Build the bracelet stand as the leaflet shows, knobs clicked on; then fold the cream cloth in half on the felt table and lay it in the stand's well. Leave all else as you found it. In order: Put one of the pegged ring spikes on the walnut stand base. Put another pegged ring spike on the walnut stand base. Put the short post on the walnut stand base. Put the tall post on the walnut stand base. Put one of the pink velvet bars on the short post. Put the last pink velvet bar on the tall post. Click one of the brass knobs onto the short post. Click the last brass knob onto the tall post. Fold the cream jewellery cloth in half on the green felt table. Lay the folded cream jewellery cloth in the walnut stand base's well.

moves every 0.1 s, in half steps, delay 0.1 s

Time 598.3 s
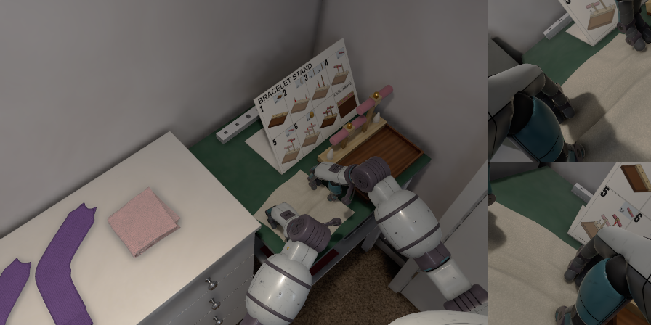C557 R564835441499600501431498572044t521526653i530590655m506591655e647803333 L531833406499600502552503415044t522474653i530410655m506409654e488812287

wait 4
R499502501499500499500 L499502501499500499500
R499506501496500496500 L499506501494500497500
R499508501494500494500 L500508503493500496500
R500508503 L501508501
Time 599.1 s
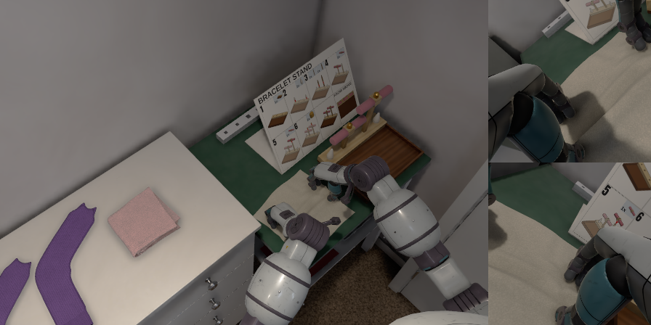C557 R564836441500600499431501572044t521526653i530590655m506591655e647803333 L531834407500600500553500415044t522474653i530410655m506409654e488812287

R500510500
Ri500501500
R503508497 L501508499
R504506496 L504506496m500501500
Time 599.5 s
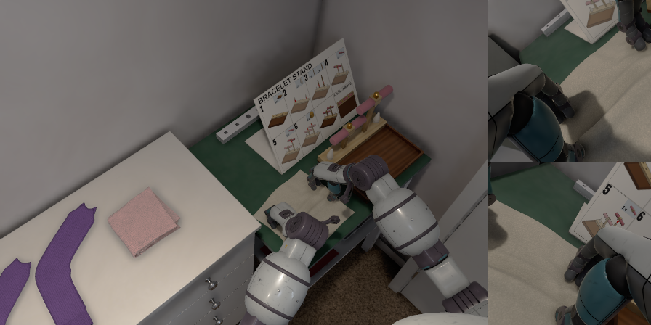C557 R564836441501600499431501572044t521526653i530590654m506591654e646802334 L531834407501600500553500415044t522474653i529410655m506409654e488811288

R507506493 L506506491
R508506491 L507506490
R511506491 L507504490
R511506491m500499500 L508504489
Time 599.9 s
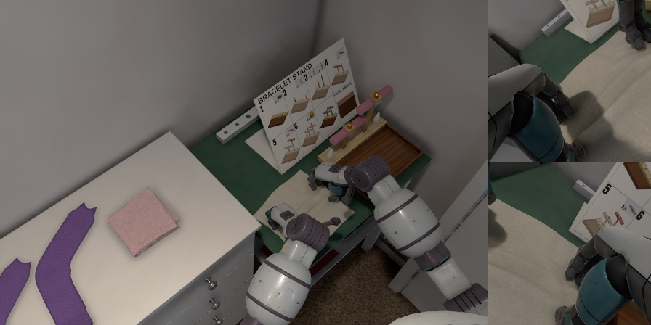C557 R565836440501600499431501572046t521526653i530594655m506591655e647803333 L531834405500600500553500415046t522474653i530406655m506410654e488812287

Ri501494499 Lt500498500
R506506494 Lt500495500i500506499m500502500
Ri500493499 Lt500493500i500507499
Rt500502500i499498500m500498500 Lt500494499i500507499
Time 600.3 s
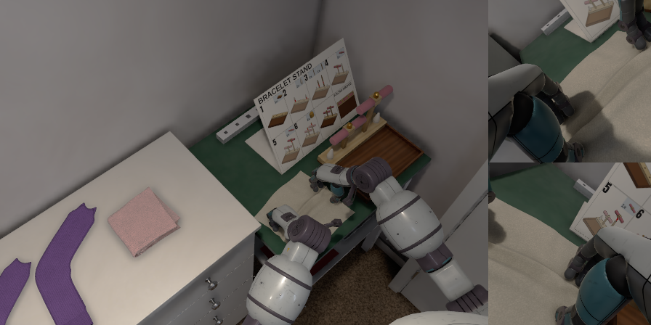C557 R567836439501600499431501572044t521526653i530590654m506592655e649803332 L532834404500600500553500415040t522470653i530407655m506411654e489812286

R501504499t500506499i499499500m500496499 L503504497t500497500m500502500
Rt500507499 Lt500501500
Rt500504500
Rt500501500
